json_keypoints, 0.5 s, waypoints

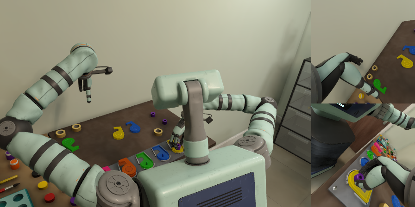R 420 -130 34, 0 0 -100, -26 97 0, 18, tips 13 23 104, 18 53 105, 3 53 105. L 576 203 253, 0 0 -100, -100 0 0, 81, tips 13 10 103, 18 -89 104, 3 -90 105. Base. Camera -262 341 689, 78 -40 -49, -43 -90 6
{"right": {"points": [420.4, -129.8, 154.0, 425.3, -147.8, 34.0, 415.7, -111.6, 34.0], "thumb": [12.5, 22.7, 104.3], "index": [17.6, 52.8, 105.2], "middle": [3.1, 52.8, 105.4]}, "left": {"points": [576.5, 202.9, 373.3, 526.0, 203.1, 253.4, 626.6, 203.1, 253.2], "thumb": [12.7, 10.3, 103.3], "index": [17.8, -89.1, 104.2], "middle": [3.4, -89.6, 105.2]}, "base": [0.0, 0.0, 0.000]}

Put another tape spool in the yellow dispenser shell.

{"right": {"points": [420.3, -130.0, 154.9, 426.8, -153.9, 34.9, 414.1, -106.0, 34.9], "thumb": [12.4, 16.0, 104.4], "index": [17.6, 60.8, 105.3], "middle": [2.9, 60.7, 105.5]}, "left": {"points": [576.6, 203.1, 373.2, 526.0, 203.2, 253.3, 626.6, 203.2, 253.1]}}
